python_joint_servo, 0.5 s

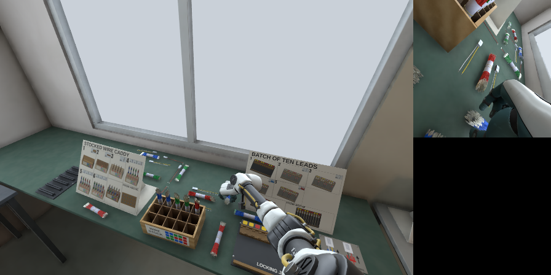R joints 16 39 57 64 -48 -67, 465 -546 808, 13 -23 -97, 87 49 0, 19, tips 15 23 125, 15 71 125, 6 43 74, -10 40 66, -22 39 59. Torso joints 448. Base. Head -40 32. Camera 60 -64 1573, 65 -55 -53, -64 -76 0
arm.servo_j([0.279, 0.688, 1.002, 1.117, -0.838, -1.163])
arm.gripper.move(0.019)
arm.move_thumb(0.015, 0.023, 0.125)
arm.move_index(0.015, 0.071, 0.125)
arm.move_middle(0.006, 0.043, 0.074)
arm.move_ring(-0.010, 0.040, 0.066)
arm.move_little(-0.022, 0.039, 0.059)
torso.move(0.448)
base.move(0.000, 0.000, 0.000)
head.move(-0.700, 0.551)

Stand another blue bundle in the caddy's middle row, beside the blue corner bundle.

arm.servo_j([0.316, 0.668, 0.928, 1.124, -0.823, -1.223])
arm.move_thumb(0.015, 0.024, 0.125)
arm.move_middle(0.006, 0.044, 0.074)
arm.move_little(-0.021, 0.039, 0.059)
head.move(-0.698, 0.551)
